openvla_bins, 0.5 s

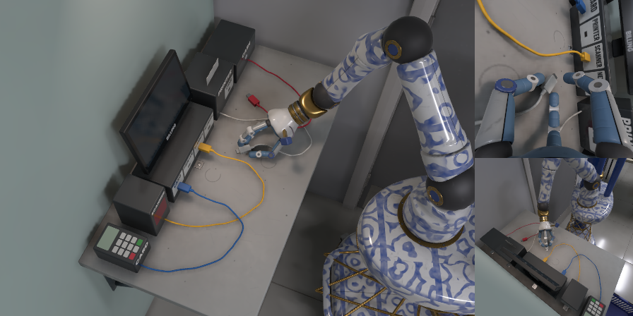R 28 -34 1509, -80 51 33, -53 -85 2, 35, tips 0 -26 146, 23 13 147, -22 13 146. Camera 1300, 0 -51 -86

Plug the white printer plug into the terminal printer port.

128 129 132 128 128 128 33 128 134 127 120 123 126 135 124 127
